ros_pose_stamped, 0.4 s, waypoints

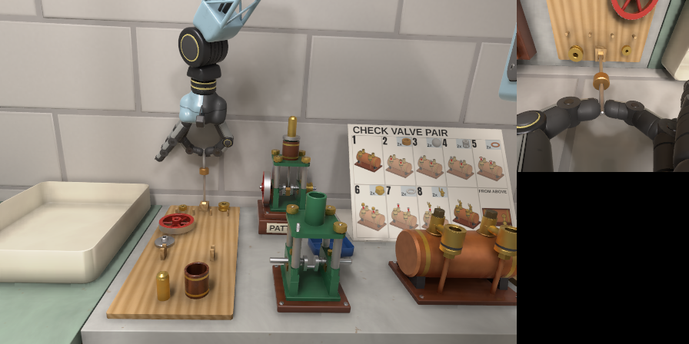R 665 702 170, 25 14 -96, -35 93 5, 2, tips 0 -15 157, 30 109 170, 0 11 160, -30 108 170. Base. Camera -63 310 376, 91 29 -29, 32 -95 4
pose: {position: {x: 0.6650, y: 0.7022, z: 0.1699}, orientation: {x: -0.175, y: 0.974, z: 0.049, w: 0.135}}
gripper: {position: 0.0021}
thumb: {thumb_x: 0.0000, thumb_y: -0.0148, thumb_z: 0.1573}
index: {index_x: 0.0303, index_y: 0.1091, index_z: 0.1696}
middle: {middle_x: 0.0000, middle_y: 0.0106, middle_z: 0.1598}
ring: {ring_x: -0.0303, ring_y: 0.1082, ring_z: 0.1701}
base: {forward: 0.0000, left: 0.0000, turn_left: 0.000}

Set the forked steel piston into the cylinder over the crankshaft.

pose: {position: {x: 0.6388, y: 0.6645, z: 0.2322}, orientation: {x: -0.175, y: 0.974, z: 0.049, w: 0.136}}
gripper: {position: 0.0000}
thumb: {thumb_x: 0.0000, thumb_y: -0.0113, thumb_z: 0.1552}
index: {index_x: 0.0303, index_y: 0.1080, index_z: 0.1706}
middle: {middle_x: 0.0000, middle_y: 0.0041, middle_z: 0.1559}
ring: {ring_x: -0.0303, ring_y: 0.1077, ring_z: 0.1706}
base: {forward: 0.0002, left: 0.0000, turn_left: 0.000}
